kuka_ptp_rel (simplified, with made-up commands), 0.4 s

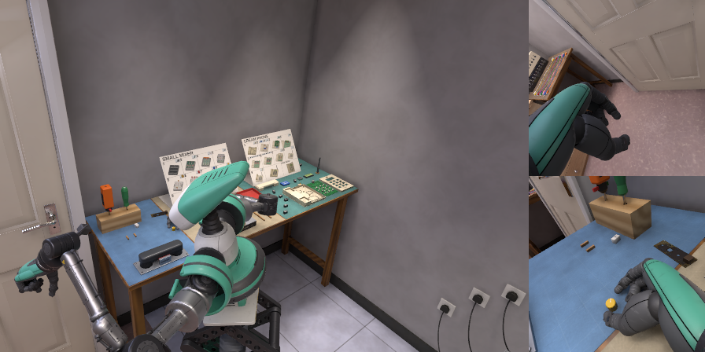R joints 119 137 -115 124 118 -51 4, 331 -394 17, 13 74 -66, 97 -23 -7, 18, tips 15 25 125, 14 72 125, 6 43 74, -10 40 66, -21 39 62. L joints 122 76 -70 107 93 -93 22, 472 330 292, 0 0 -100, -99 17 0, 15, tips 15 -26 124, 15 -68 125, 6 -44 74, -9 -40 66, -21 -39 60. Torso joints 191. Base. Camera -113 1024 1065, 2 -89 -45, -99 -6 8

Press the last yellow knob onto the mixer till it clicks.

R: PTP_REL {A1 -0.85, A2 -9.54, A3 7.98, A4 -1.91, A5 -2.14, A6 -11.50, A7 -9.35}
R: GRIP(15.6)
R: SET_index({index_x 1.0, index_y -5.3, index_z 0.8})
R: SET_little({little_x 0.0, little_y -0.1, little_z -1.6})
L: PTP_REL {A1 -0.04, A2 -0.01, A3 -0.03, A4 -0.04, A5 -0.02, A6 0.05, A7 -0.03}
L: GRIP(14.2)
